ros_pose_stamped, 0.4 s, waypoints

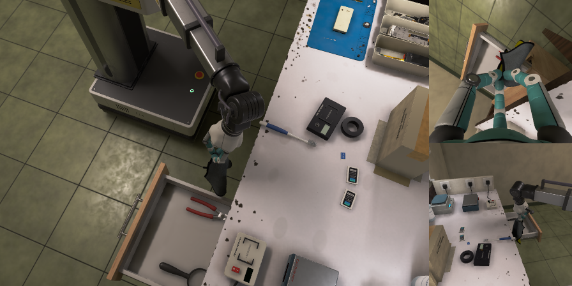R 504 -499 288, -24 -20 -95, 97 -1 -24, 3, tips 0 -5 145, 7 10 145, -11 4 145. Camera 637 -836 1242, -14 35 -93, 93 36 0
pose: {position: {x: 0.5040, y: -0.4994, z: 0.2883}, orientation: {x: -0.694, y: -0.703, z: 0.158, w: 0.013}}
gripper: {position: 0.0030}
thumb: {thumb_x: 0.0000, thumb_y: -0.0051, thumb_z: 0.1453}
index: {index_x: 0.0068, index_y: 0.0101, index_z: 0.1450}
middle: {middle_x: -0.0107, middle_y: 0.0035, middle_z: 0.1449}

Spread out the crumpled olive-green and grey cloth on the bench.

pose: {position: {x: 0.5945, y: -0.5048, z: 0.2849}, orientation: {x: -0.690, y: -0.701, z: 0.177, w: 0.015}}
gripper: {position: 0.0276}
thumb: {thumb_x: 0.0000, thumb_y: 0.0192, thumb_z: 0.1274}
index: {index_x: -0.0199, index_y: -0.0111, index_z: 0.1201}
middle: {middle_x: 0.0213, middle_y: -0.0117, middle_z: 0.1192}
